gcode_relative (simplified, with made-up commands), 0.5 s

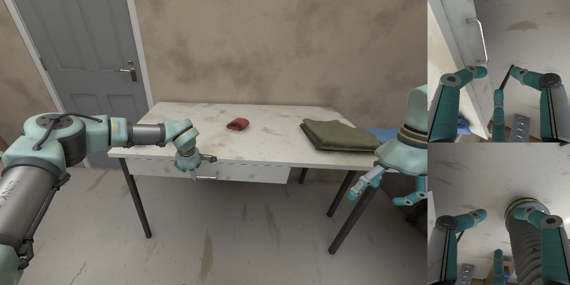R 496 -360 934, 0 0 -100, -98 20 0, 81, tips 0 -30 146, 31 17 146, -70 40 147. L 649 179 806, 37 5 -93, -82 -45 -35, 44, tips 0 30 146, 26 -15 147, -26 -15 146. Base. Head 8 32. Camera 115 12 1286, 84 12 -53, 14 -99 0

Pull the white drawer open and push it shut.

T1 G91 G1 X0.0 Y0.0 Z0.0 A0.0 B0.0 C0.0 S81.4
T2 G91 G1 X35.2 Y-19.7 Z-36.1 A6.5 B-4.5 C-12.9 S43.3
